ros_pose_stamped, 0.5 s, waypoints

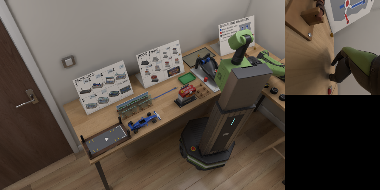R 426 -657 11, -10 -72 -69, 94 -29 17, 15, tips 9 26 123, 15 69 125, 6 44 74, -10 40 66. Base. Camera -927 864 1447, 62 -13 -77, -21 -98 0
pose: {position: {x: 0.4259, y: -0.6569, z: 0.0109}, orientation: {x: 0.759, y: 0.518, z: -0.264, w: 0.295}}
gripper: {position: 0.0155}
thumb: {thumb_x: 0.0086, thumb_y: 0.0261, thumb_z: 0.1231}
index: {index_x: 0.0155, index_y: 0.0694, index_z: 0.1254}
middle: {middle_x: 0.0062, middle_y: 0.0438, middle_z: 0.0739}
ring: {ring_x: -0.0101, ring_y: 0.0403, ring_z: 0.0659}
base: {forward: 0.0000, left: 0.0000, turn_left: 0.000}

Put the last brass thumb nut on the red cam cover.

pose: {position: {x: 0.4368, y: -0.6905, z: 0.0501}, orientation: {x: 0.855, y: 0.380, z: -0.207, w: 0.285}}
gripper: {position: 0.0193}
thumb: {thumb_x: 0.0189, thumb_y: 0.0234, thumb_z: 0.1250}
index: {index_x: 0.0159, index_y: 0.0685, index_z: 0.1254}
middle: {middle_x: 0.0061, middle_y: 0.0437, middle_z: 0.0742}
ring: {ring_x: -0.0103, ring_y: 0.0404, ring_z: 0.0654}
base: {forward: -0.0001, left: 0.0000, turn_left: 0.000}
